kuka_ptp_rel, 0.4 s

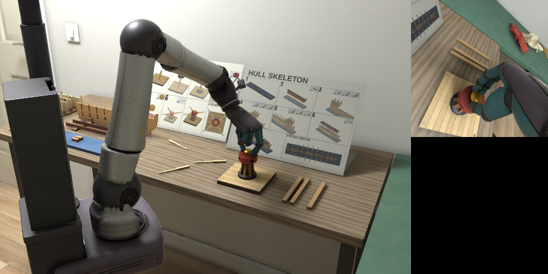R joints -16 16 15 101 -43 72 111, 487 103 905, 0 1 -100, 45 -89 0, 19, tips 15 29 124, 24 62 125, 6 64 125, -10 42 56, -22 42 51. Torso joints 516. Base. Camera -116 -873 1439, 39 83 -40, 90 -43 -1

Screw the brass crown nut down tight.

PTP_REL {A1 -1.74, A2 12.24, A3 -7.16, A4 -18.41, A5 17.99, A6 23.28, A7 30.96}
GRIP(3.9)
